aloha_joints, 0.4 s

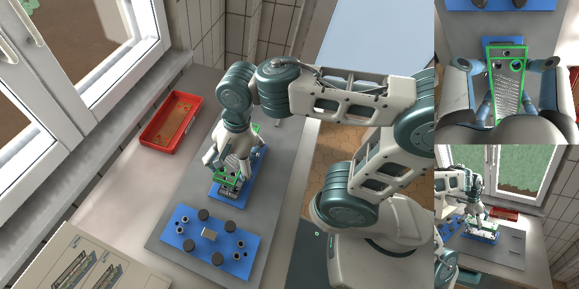R joints -18 16 -8 116 0 72 44, 500 61 1020, 0 0 -100, 74 -67 0, 83, tips 0 -51 156, 51 0 157, 0 51 157, -51 0 157. Torso joints 557. Base. Camera 380 379 1570, 27 -52 -81, -89 -45 -2
[-0.314, 0.281, -0.146, 2.024, 0.000, 1.263, 0.764, 0.52, 0.000, -0.051, 0.156, 0.051, 0.000, 0.157, 0.000, 0.051, 0.157, -0.051, 0.000, 0.157, 0.557, 0.000, 0.000, 0.000]

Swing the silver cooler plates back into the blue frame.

[-0.314, 0.285, -0.181, 2.074, 0.001, 1.247, 0.751, 0.42, 0.000, -0.028, 0.151, 0.015, 0.001, 0.145, 0.000, 0.014, 0.145, -0.014, 0.000, 0.145, 0.557, 0.000, 0.000, 0.000]
